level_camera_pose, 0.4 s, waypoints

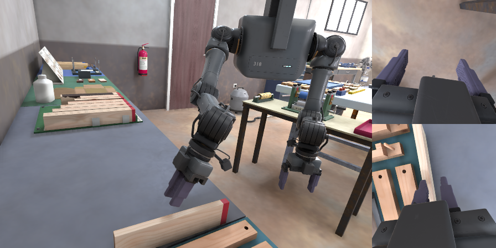R -5 369 453, -43 88 -20, -44 -1 90, 25. L 434 463 664, 0 100 0, -100 0 7, 94. Base. Camera 489, 3 35 93, 100 -7 0
R499592363457588480456499590025 L608616416500600500400500507094 B500500500

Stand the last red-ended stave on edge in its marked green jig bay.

R502596359458588479456500590025
